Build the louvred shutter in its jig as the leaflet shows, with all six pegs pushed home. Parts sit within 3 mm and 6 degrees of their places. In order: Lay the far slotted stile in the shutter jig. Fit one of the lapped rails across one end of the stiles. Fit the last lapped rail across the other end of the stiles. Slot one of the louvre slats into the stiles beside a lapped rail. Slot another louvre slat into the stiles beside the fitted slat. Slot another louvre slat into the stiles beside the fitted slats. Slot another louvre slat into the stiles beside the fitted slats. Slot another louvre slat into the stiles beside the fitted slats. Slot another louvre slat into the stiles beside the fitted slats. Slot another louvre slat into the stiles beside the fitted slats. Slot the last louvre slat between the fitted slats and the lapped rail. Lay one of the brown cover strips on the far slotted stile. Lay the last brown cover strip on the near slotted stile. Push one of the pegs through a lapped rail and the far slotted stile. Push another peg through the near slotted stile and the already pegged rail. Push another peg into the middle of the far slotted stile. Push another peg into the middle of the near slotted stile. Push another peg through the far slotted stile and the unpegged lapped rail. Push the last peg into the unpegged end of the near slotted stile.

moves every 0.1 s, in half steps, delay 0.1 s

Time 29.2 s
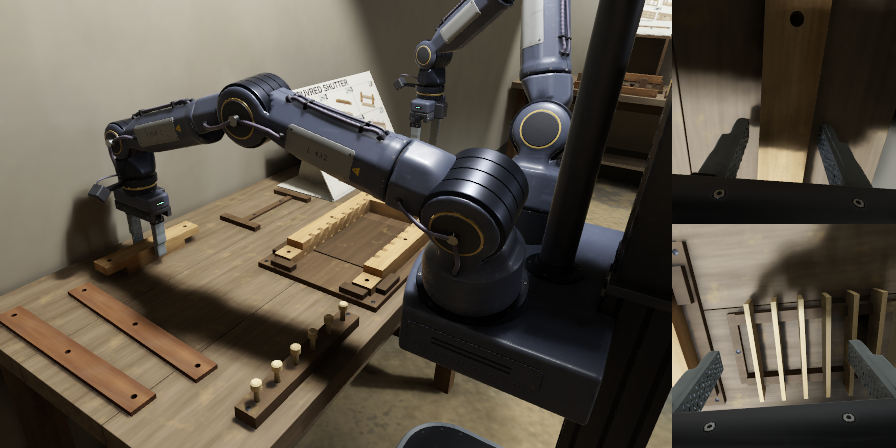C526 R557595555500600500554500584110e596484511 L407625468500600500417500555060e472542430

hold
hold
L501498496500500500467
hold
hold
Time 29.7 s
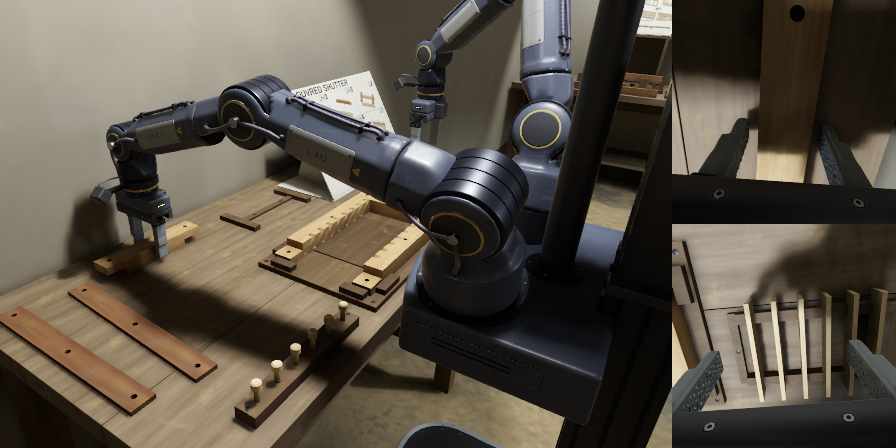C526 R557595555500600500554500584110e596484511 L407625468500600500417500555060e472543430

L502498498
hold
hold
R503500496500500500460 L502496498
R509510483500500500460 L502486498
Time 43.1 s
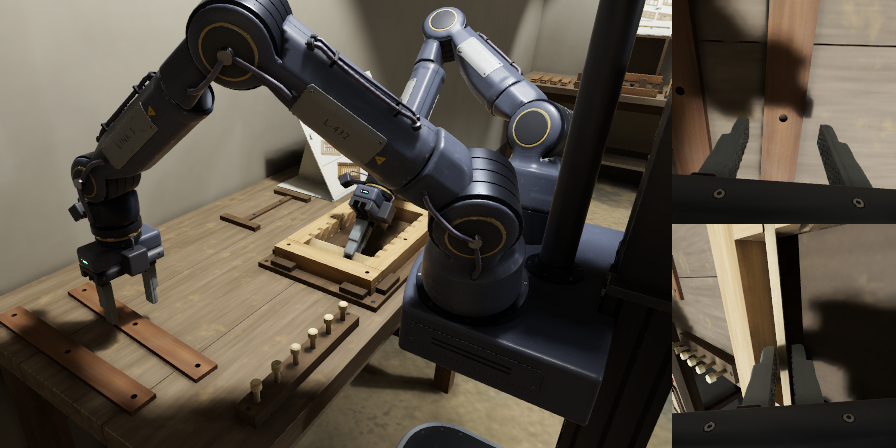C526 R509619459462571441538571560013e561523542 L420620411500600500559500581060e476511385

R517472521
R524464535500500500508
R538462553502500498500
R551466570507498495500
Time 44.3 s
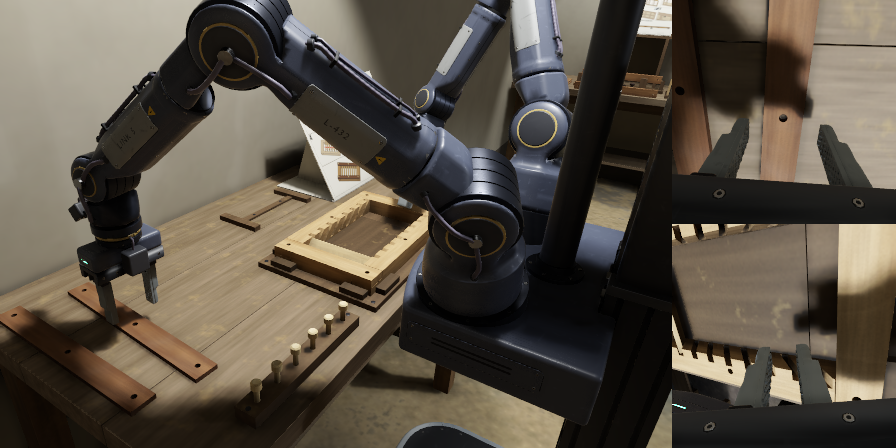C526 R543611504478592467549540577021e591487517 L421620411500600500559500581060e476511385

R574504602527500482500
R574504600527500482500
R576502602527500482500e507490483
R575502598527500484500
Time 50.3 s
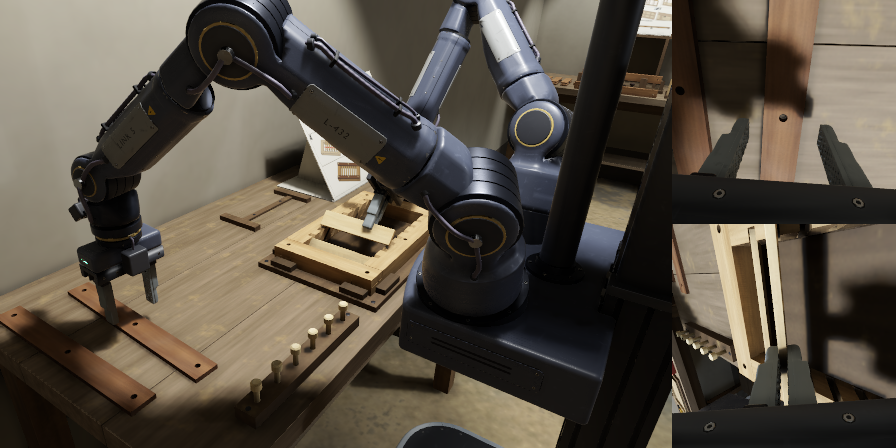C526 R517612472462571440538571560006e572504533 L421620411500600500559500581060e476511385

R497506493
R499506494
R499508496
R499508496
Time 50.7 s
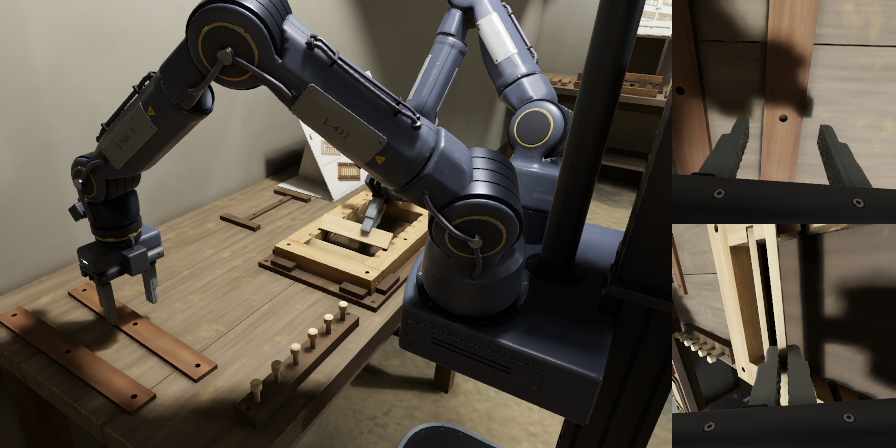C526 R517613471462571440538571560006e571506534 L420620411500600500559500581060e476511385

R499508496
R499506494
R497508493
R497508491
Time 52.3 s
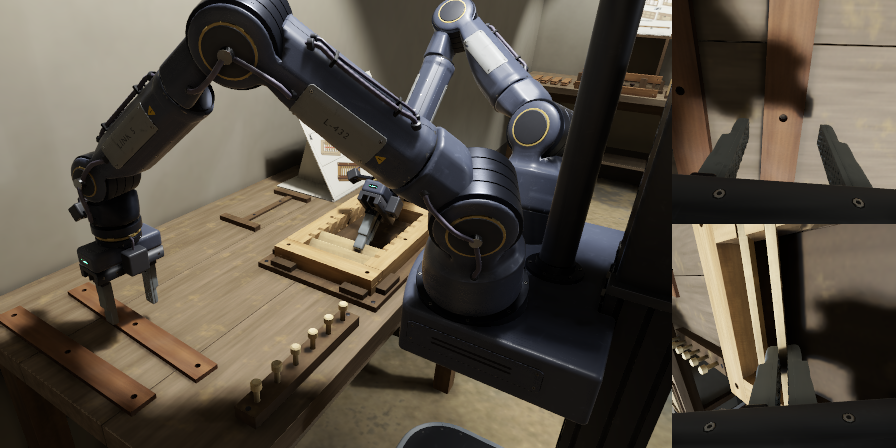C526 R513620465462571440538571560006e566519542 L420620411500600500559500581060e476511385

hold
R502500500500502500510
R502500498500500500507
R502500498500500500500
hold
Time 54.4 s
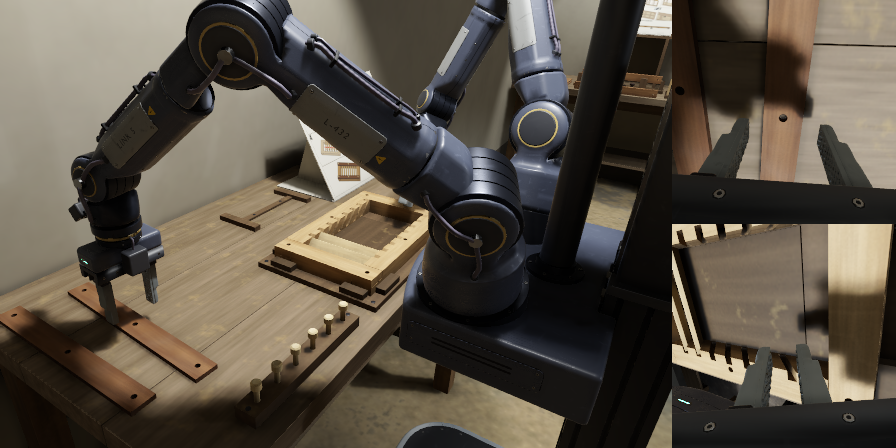C526 R544611506476589462548545575021e589487517 L421620411500600500559500581060e476511385

R576504602527500482500
R576504600527500484500
R576504602527500484500
R576504602527500482500
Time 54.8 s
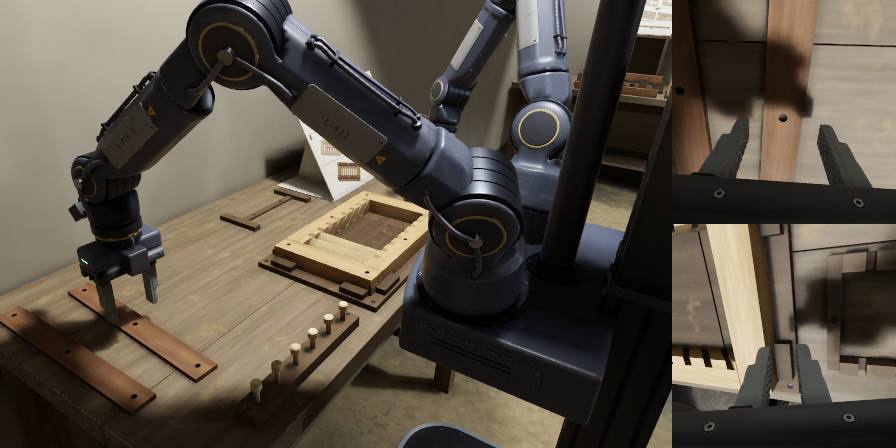C526 R559611527486597479552525581021e594485514 L421620411500600500559500581060e476511385

R574502602527500482500e492500497
R571502597525500484500
R559502581521498485500
R544502560516500489500
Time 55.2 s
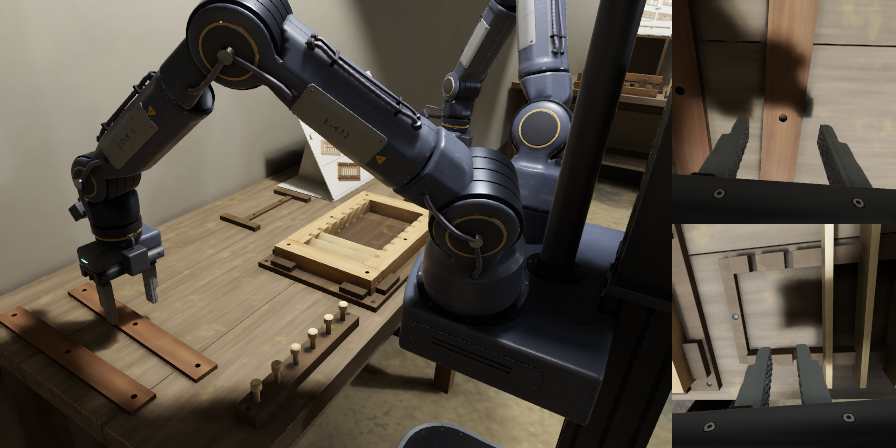C526 R573612545497600495554506584021e593485514 L421619411500600500559500581060e476511385

R526500537511500494500
hold
R506500503
hold
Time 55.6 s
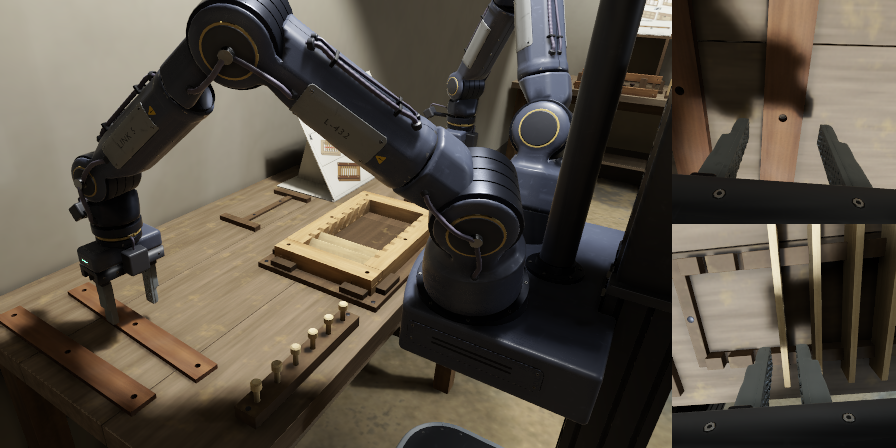C526 R577612550500600500554500584021e593485514 L421620411500600500559500581060e476511385

hold
R500508500
R500518500
R500534498
R502546498
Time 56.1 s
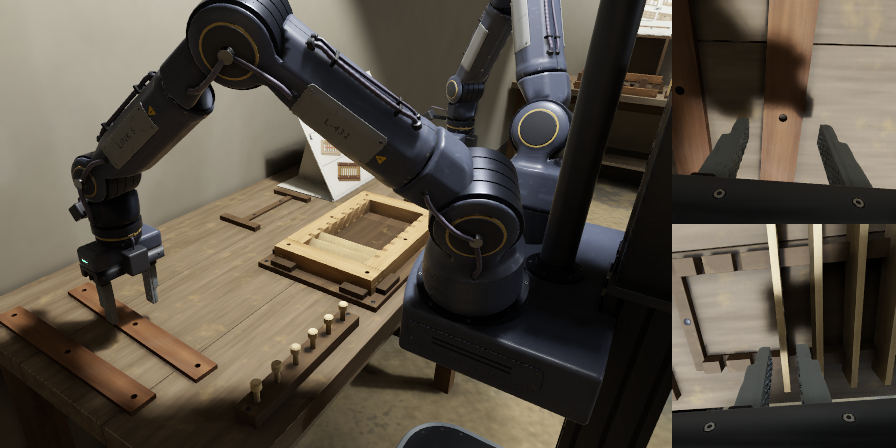C526 R577616550500600500554500584021e590487517 L421619411500600500559500581060e476511385

R502542498
R502528500
R502512498
hold
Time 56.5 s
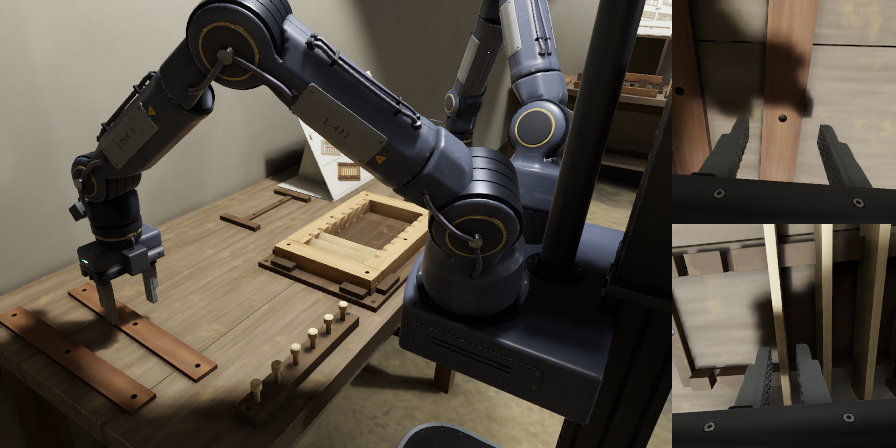C526 R577622550500600500554500584021e587491523 L421620411500600500559500581060e476511385

hold
R500498500500500500479
hold
hold
hold
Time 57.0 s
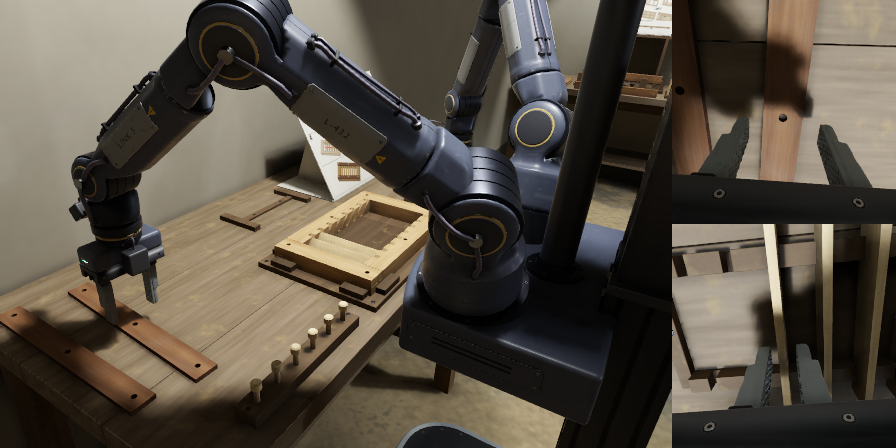C526 R577622550500600500554500584019e587491523 L421619411500600500559500581060e476511385

hold
hold
R502498498
R502488498
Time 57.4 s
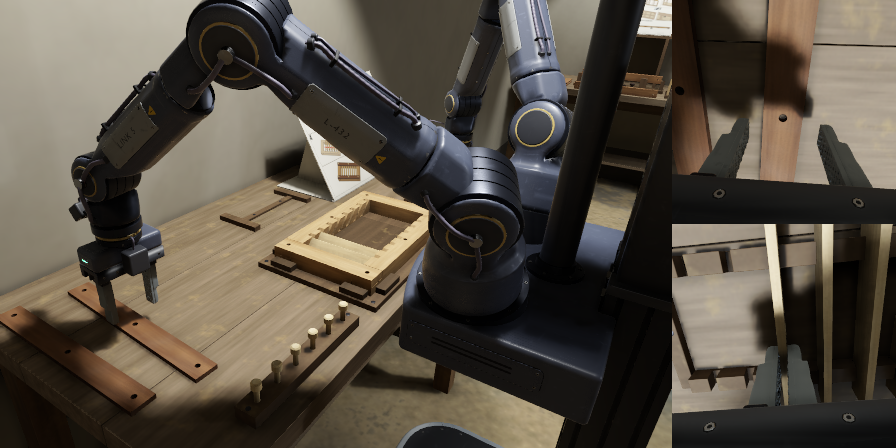C526 R577622550500600500554500584006e587491523 L421620411500600500559500581060e476511385

R502476498
R500460500
R499448496
R486442477498500502500
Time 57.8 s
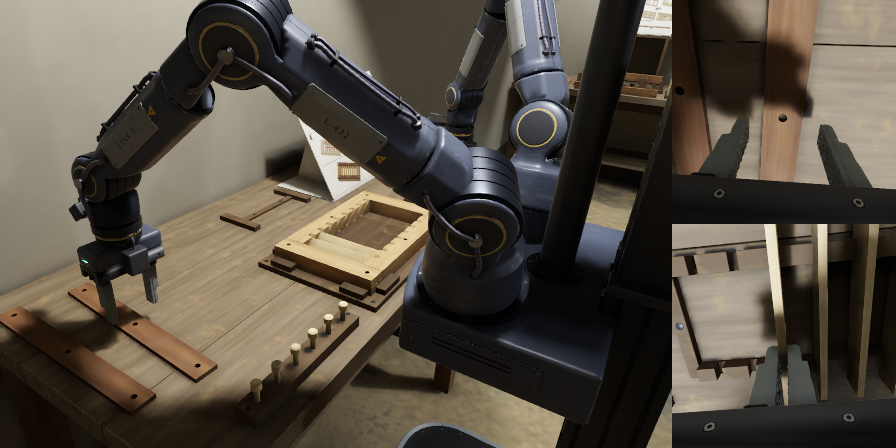C526 R576615550500600500554500584006e591487517 L421619411500600500559500581060e476511385

R467446454493500505500
R449464430484500509500
R438484414475498514500
R435496408471498517500
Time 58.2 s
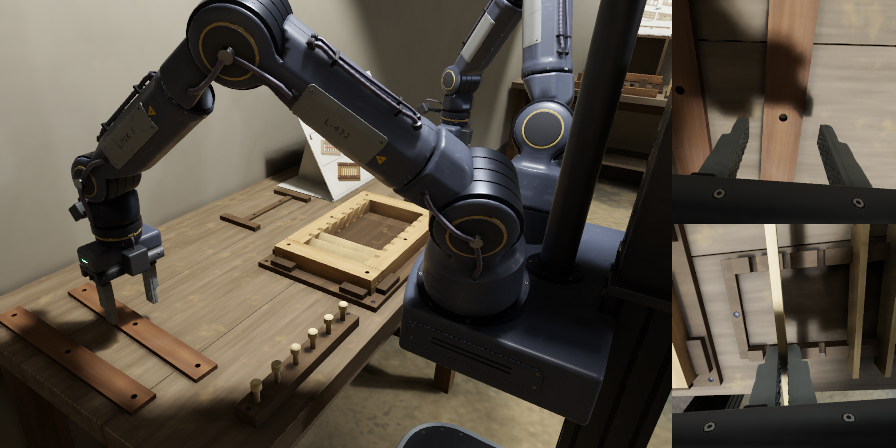C526 R567607537494599490554511584006e596483510 L421619411500600500559500581060e476511385

R433500405470500519500
R431500405470500519500
R431500405470500519500
R433500407470500519500
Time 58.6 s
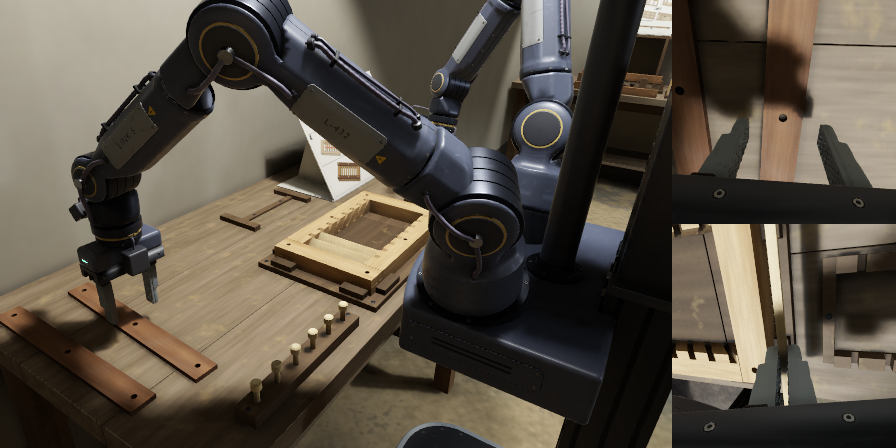C526 R552607519482594471550535579006e594484512 L421620411500600500559500581060e476511385

R431498405470500519500
R431498405470502519500e461518524
R433498407470502519500
R431498407470500519500
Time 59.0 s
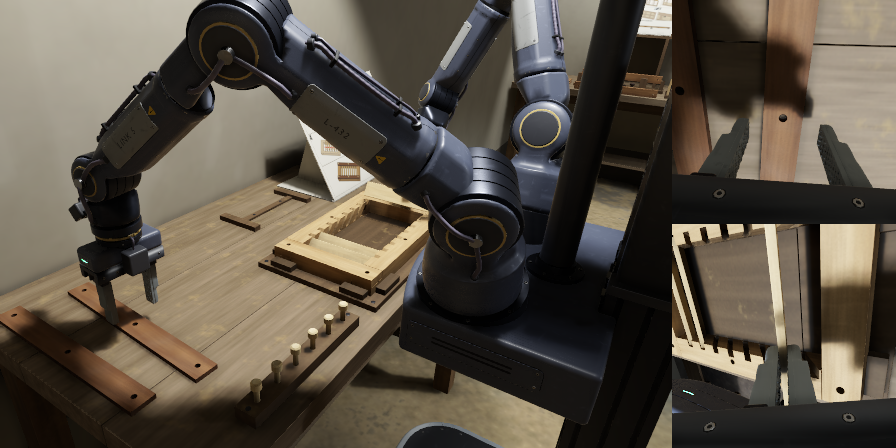C526 R538607500470583453545556570006e587487517 L421620411500600500559500581060e476511385

R432500409472500520500
R441508417479500515500
R451516429486502510500
R466518450
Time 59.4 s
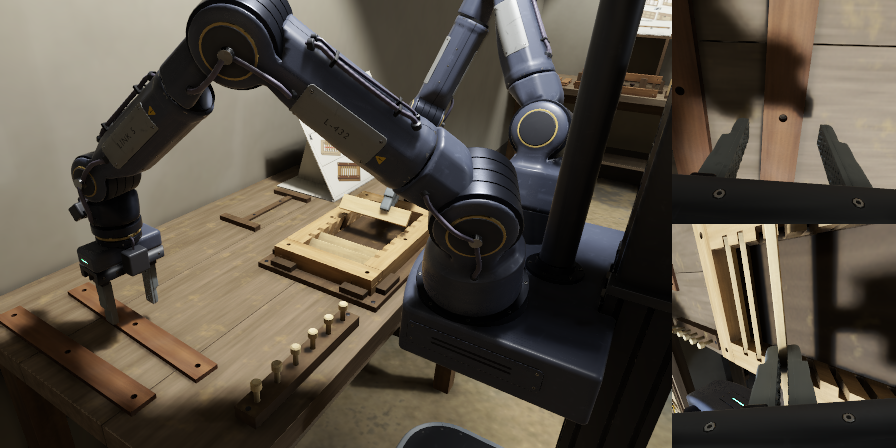C526 R525608482463572441538570560006e577495525 L420620411500600500559500581060e476511385

R482518473
R494514489
hold
hold
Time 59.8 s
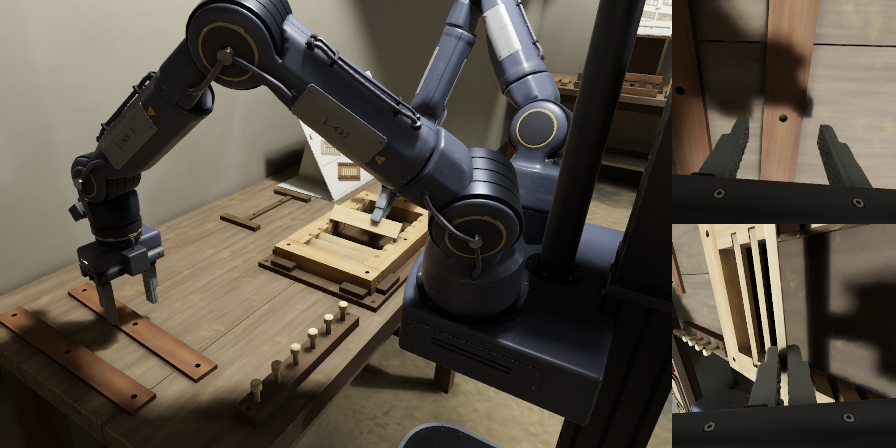C526 R522611479462571440538571560006e574498528 L421620411500600500559500581060e476511385

hold
R500500498
R499504496
R497506495
R497506495
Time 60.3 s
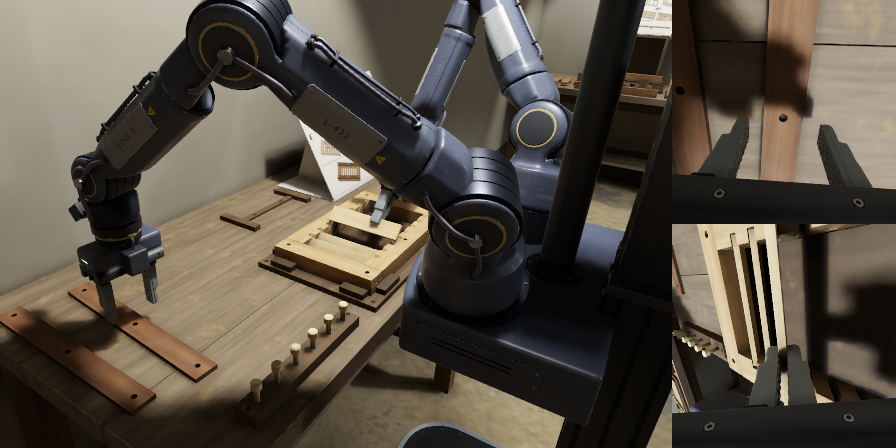C526 R521612478462571441538571560006e573499528 L420620411500600500559500581060e476511385

R499506496
R501508496
R499508494
R499506494
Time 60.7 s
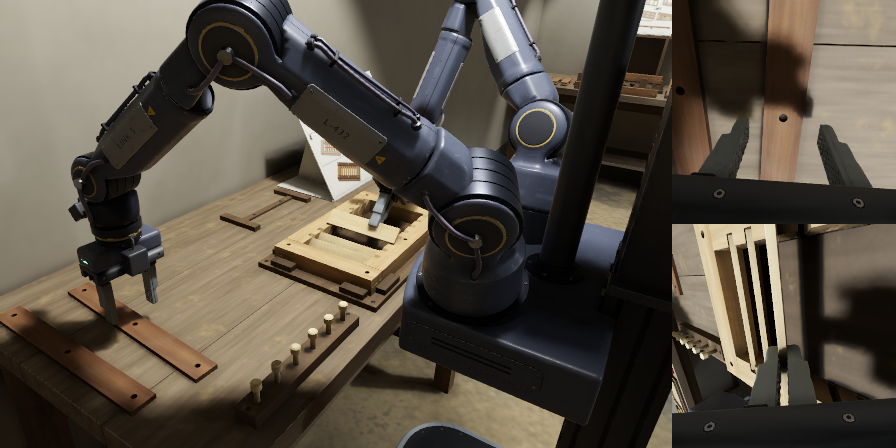C526 R521614477462571440538571559006e572501530 L421620411500600500559500581060e476511385

R499506494
R499506494
R497508493
R497508491
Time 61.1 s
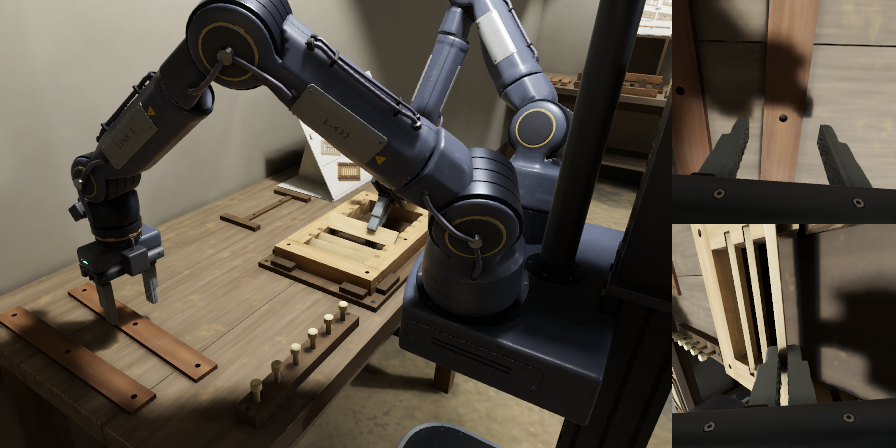C526 R520615476462571441538571560006e570503531 L421620411500600500559500581060e476511385

R497508491
R497508491
R497508493
R497508493
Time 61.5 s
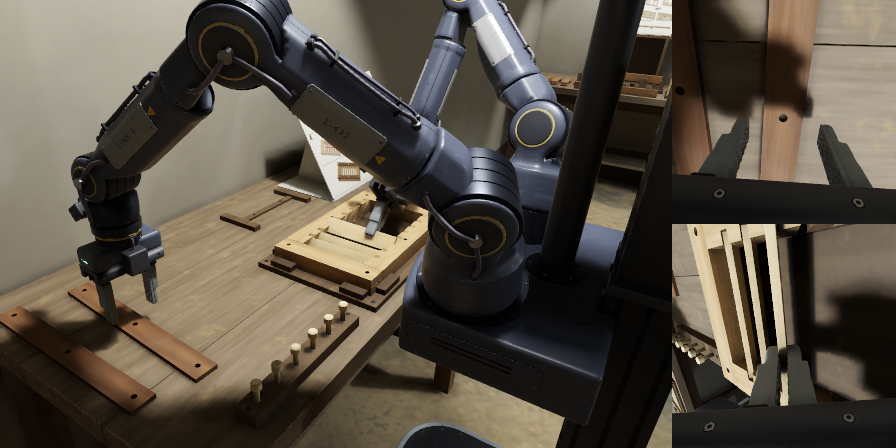C526 R519617474462571441538571560006e568506533 L420620411500600500559500581060e476511385

R497508493
R497508493
R497508491
R499508492
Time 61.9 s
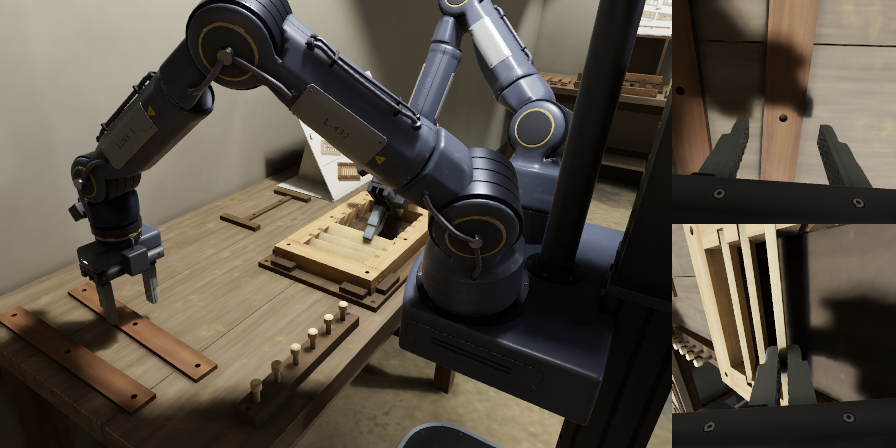C526 R518619473462571441538571560006e567509535 L420620411500600500559500581060e476511385

R499506494
R499504496
hold
hold
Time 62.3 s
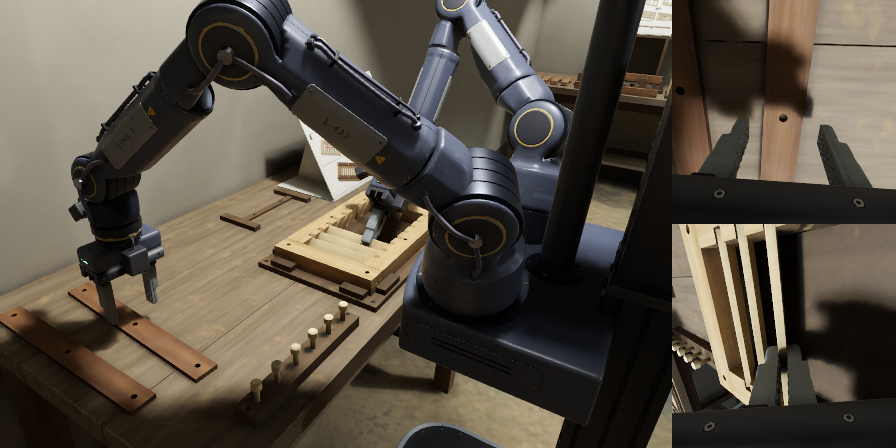C526 R517620472462571441538571560006e566511536 L420620411500600500559500581060e476511385

hold
R502498498500500500510
R502498498500500500507
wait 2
R502500500
hold
R504498503
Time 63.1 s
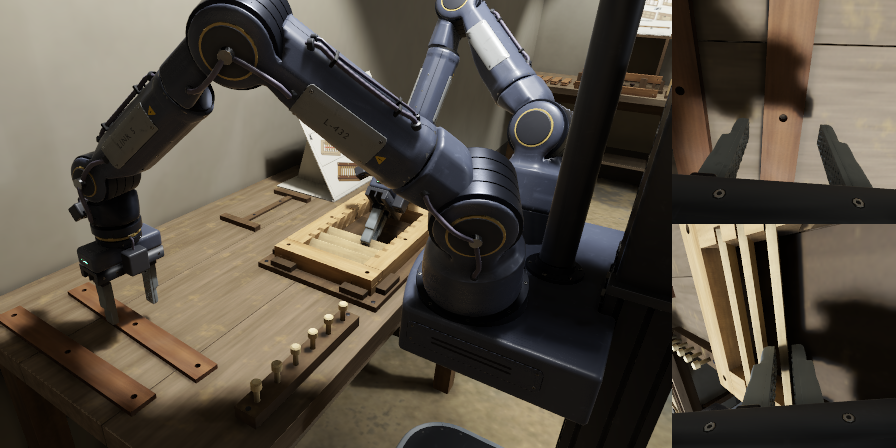C526 R517620472462571441538571560013e566510536 L420620411500600500559500581060e476511385

R507490507
R512482514
R517472521
R524466535500500500508
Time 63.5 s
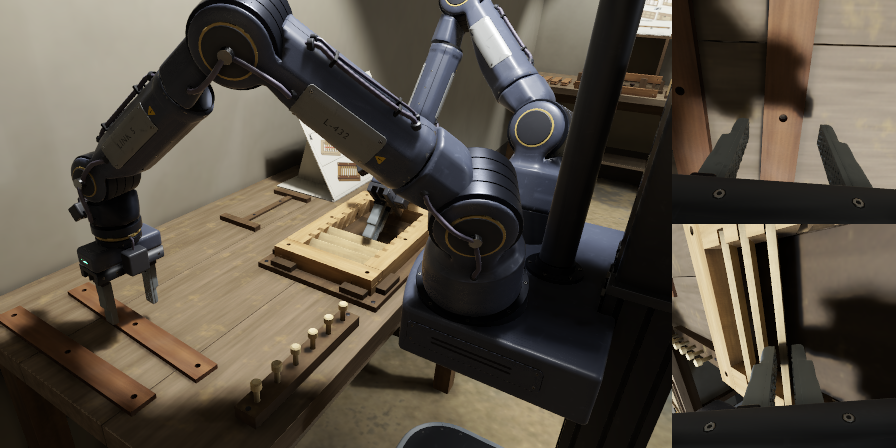C526 R519617475462571441538571560013e569505532 L420620411500600500559500581060e476511385

R538462553502500498500
R552466574507500495500
R564478586516500491500
R573492596523498486500
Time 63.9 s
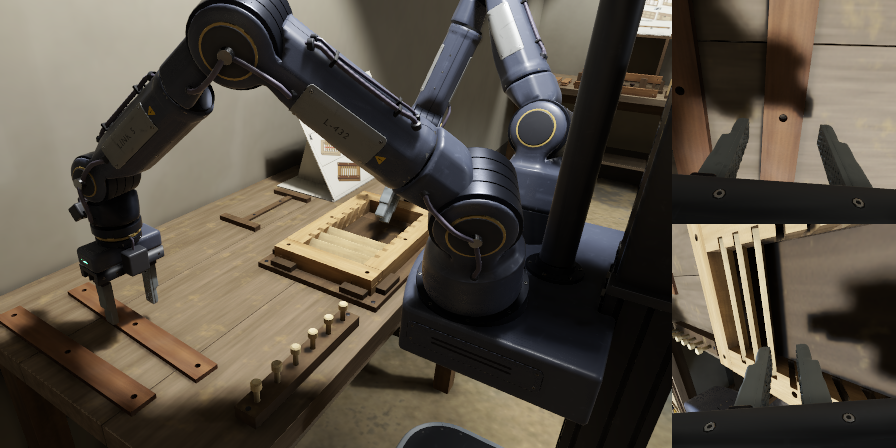C526 R529610488464575445541566563021e580494524 L421620411500600500559500581060e476511385

R574502600525498484500
R574506600525500484500
R576506602527500482500e525478472
R574504600527500482500e519482475
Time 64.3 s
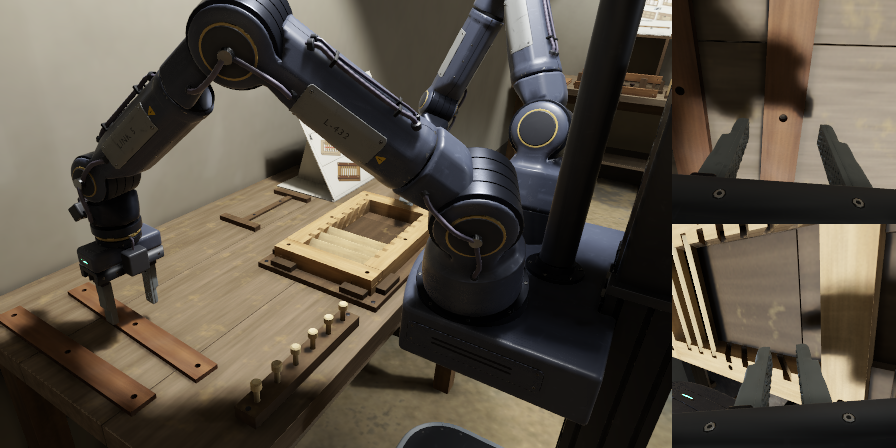C526 R544611508473587458547549573021e588488518 L421620411500600500559500581060e476511385

R576504602527500482500e516488480
R576504600525500484500e514492490
R576504602527500484500
R577502605527500484500
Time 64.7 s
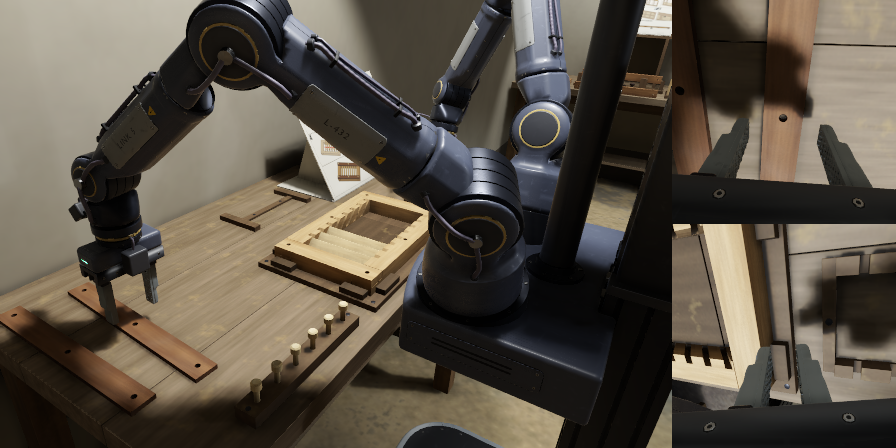C526 R560611529484595475552530580021e592486515 L421619411500600500559500581060e476511385

R576502602527498482500
R572502600525498484500
R569502595525500484500
R563502584523500486500
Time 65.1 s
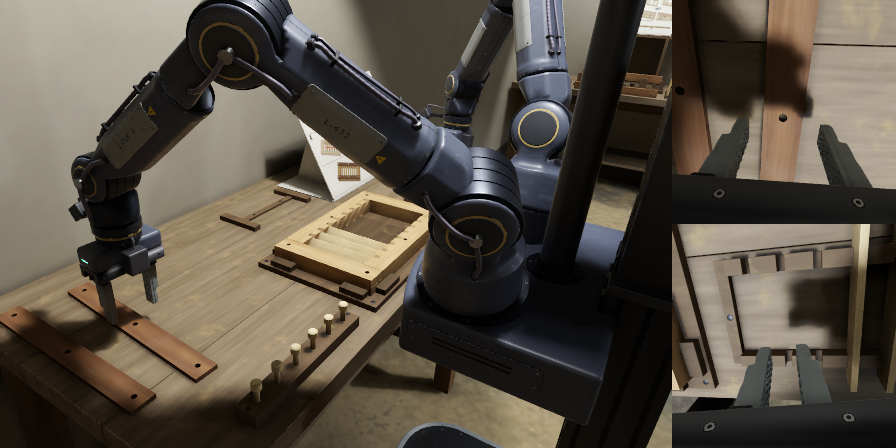C526 R575612549495600492554510584021e592486516 L421620411500600500559500581060e476511385

R546500561516500491500
R528500537509500493500
R511500516
hold
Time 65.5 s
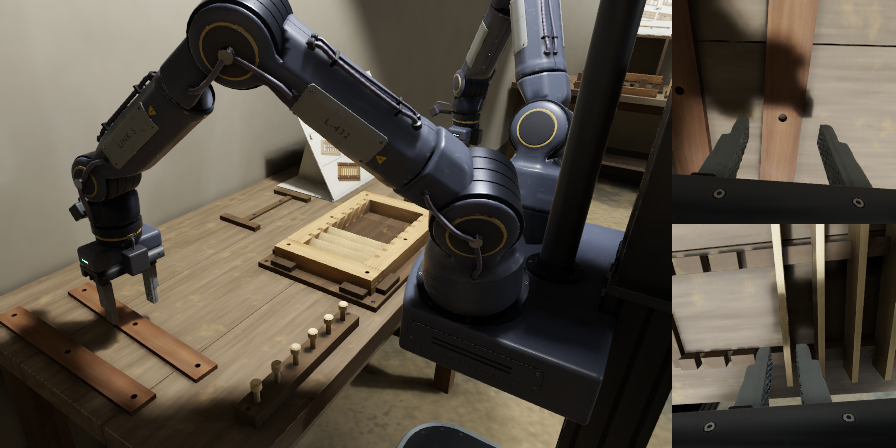C526 R581612558500600499554501584021e591487517 L421619411500600500559500581060e476511385

R502500498502500500500
hold
hold
R500508500
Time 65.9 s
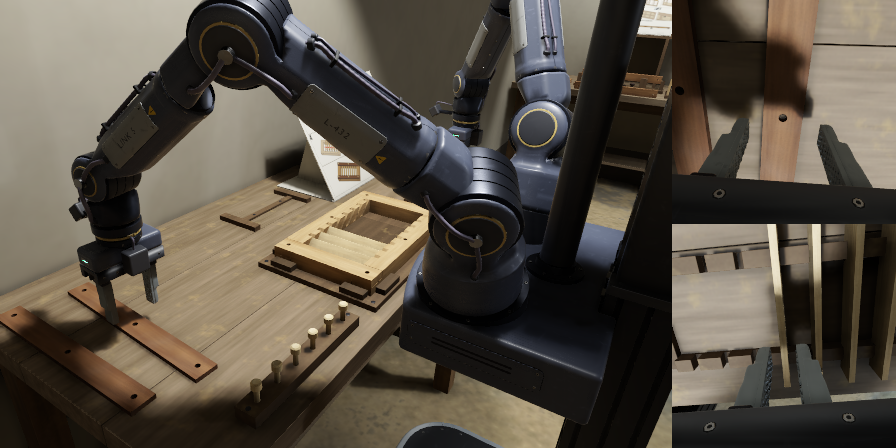C526 R582612558500600500554500584021e591487517 L421619411500600500559500581060e476511385

R500518498
R502534498
R502544498
R502542500
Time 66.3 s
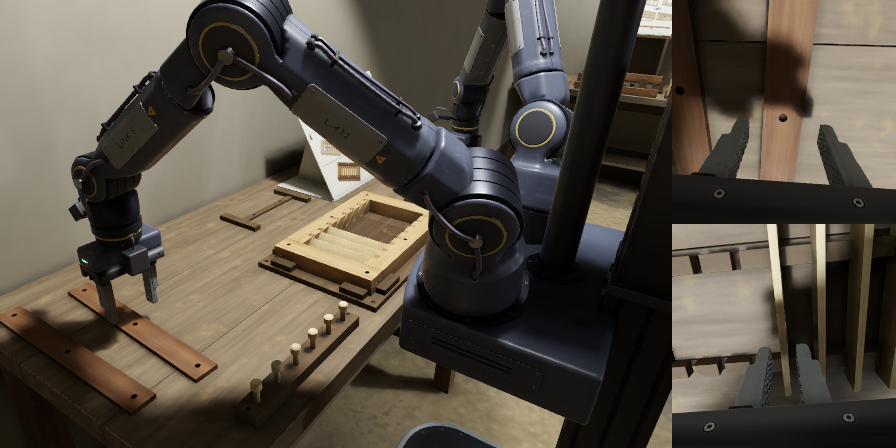C526 R582618558500600500554500584021e588490522 L421619411500600500559500581060e476511385

R500528500
R500512498
hold
hold
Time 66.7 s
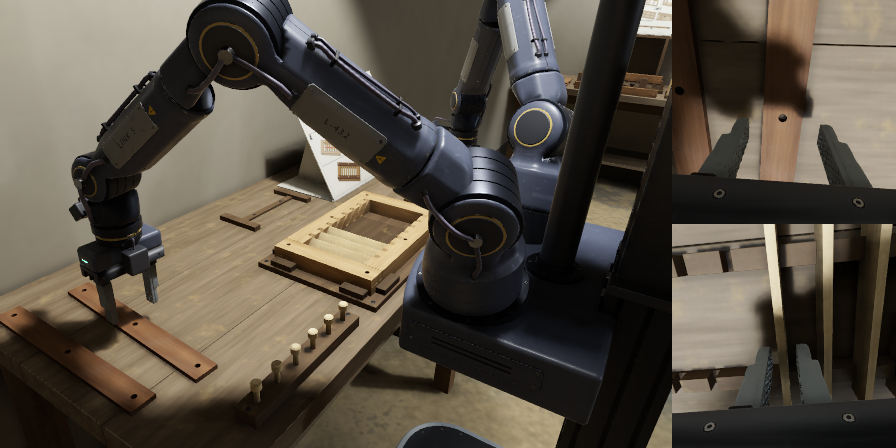C526 R581622558500600500554500584021e587493525 L421619411500600500559500581060e476511385

R502498500500500500479
hold
hold
hold
hold
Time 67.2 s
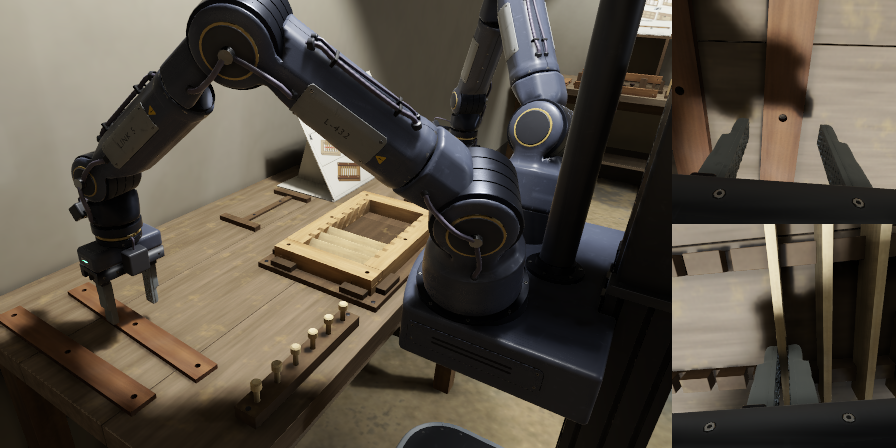C526 R582622558500600500554500584006e587492525 L421619411500600500559500581060e476511385

hold
R502498498
R502488498
R502476498
R500460498
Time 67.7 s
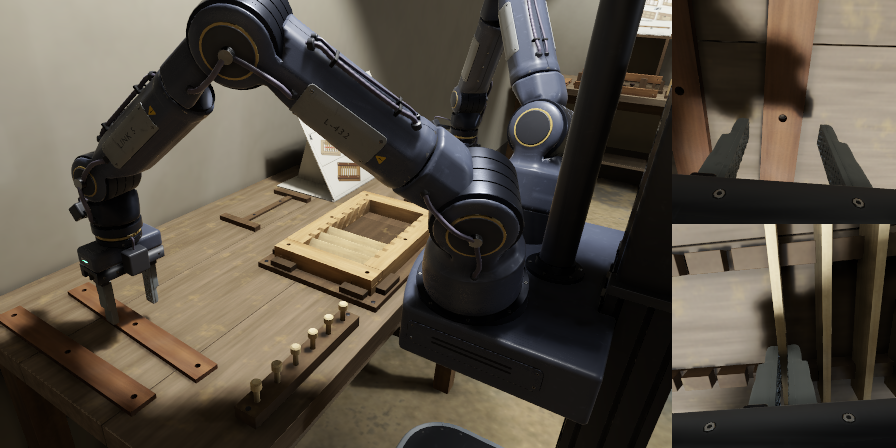C526 R582620558500600500554500584006e588491523 L421619411500600500559500581060e476511385

R499448496
R486444477498500502500
R467444454493500505500e525470449
R449464428484500509500e519480463
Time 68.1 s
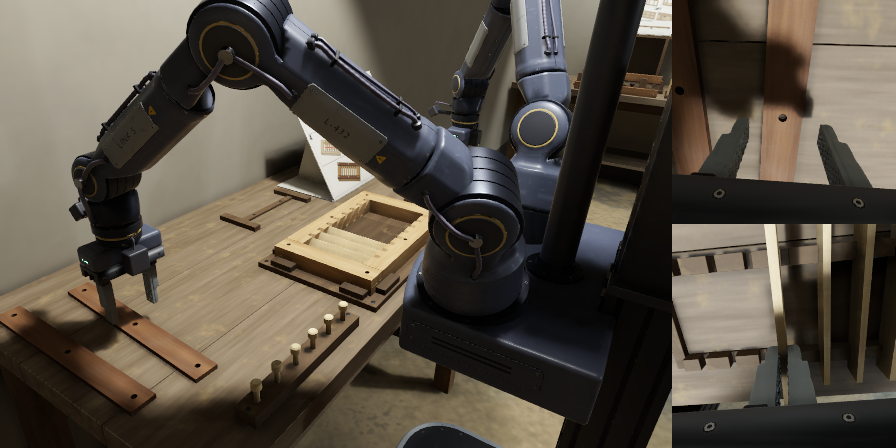C526 R578609553498600498554502584006e593485514 L421619411500600500559500581060e476511385

R436482414475500516500e511492484
R431496405471500517500
R431498407470500519500
R431500405470500519500
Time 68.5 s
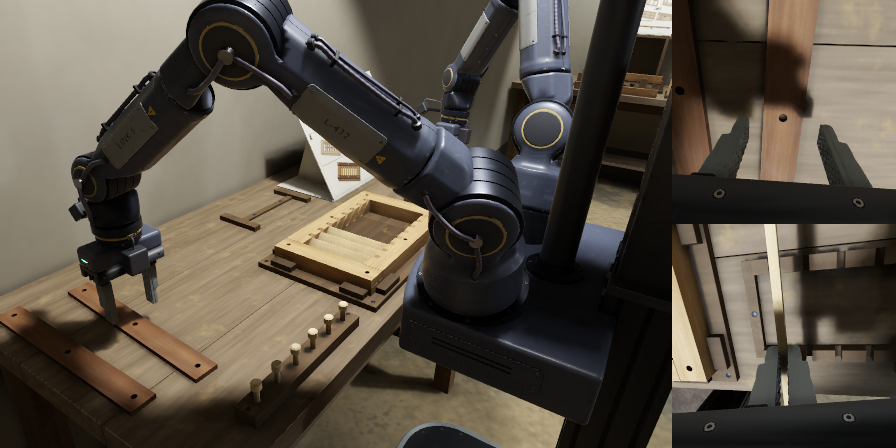C526 R564607535487597480553524582006e594484511 L421619411500600500559500581060e476511385

R431500405472500520500
R433500407473500518500
R433498407470500519500
R431498405470500519500
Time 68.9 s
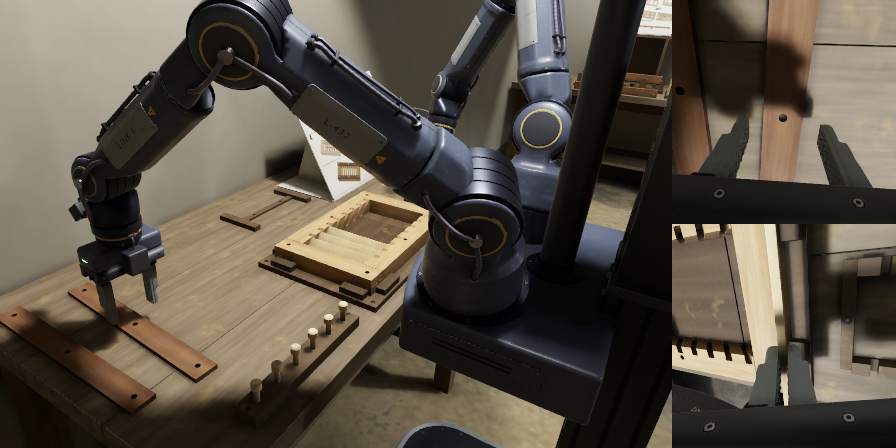C526 R549607516476589462548546575006e591485514 L421620411500600500559500581060e476511385

R431498407470500519500
R433498407472500520500
R434500410473500518500e454528531
R438508414477500514500e448532530
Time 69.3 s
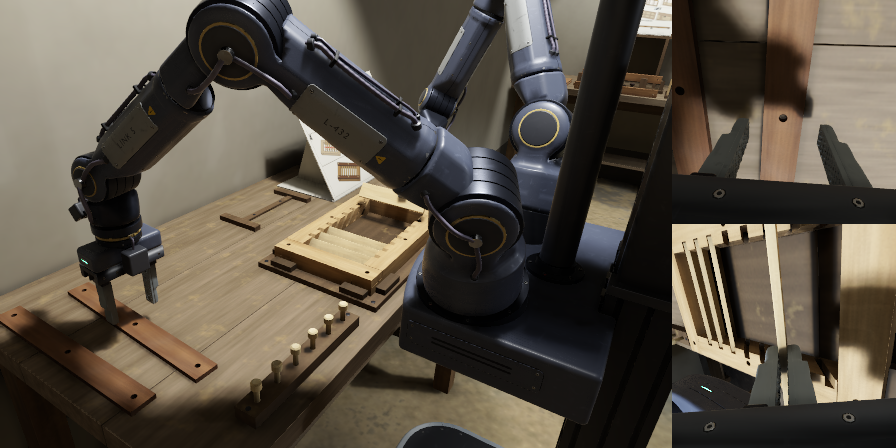C526 R535607497465576445541565564006e584490520 L421619411500600500559500581060e476511385

R446516426486500510500e449532526
R466518450e460528522
R483518471e473520518
R494512489500502502500e484514511
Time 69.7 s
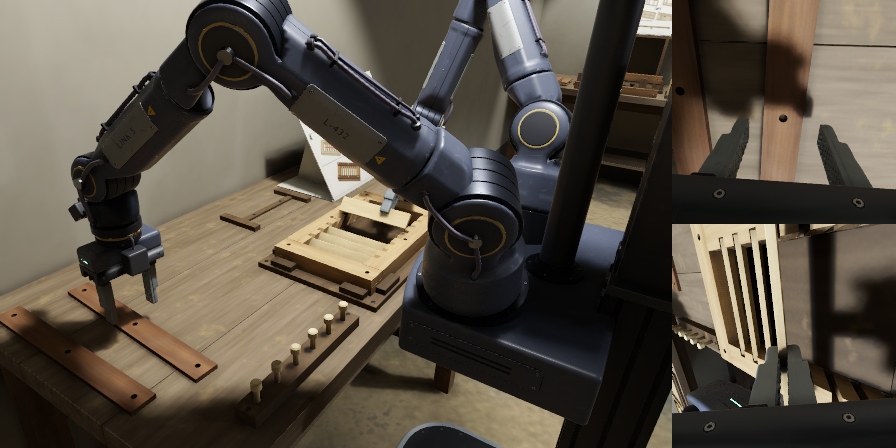C526 R527610486463571441538570560006e575495524 L420619411500600500559500581060e476511385

hold
R502500500
hold
hold
R500502498
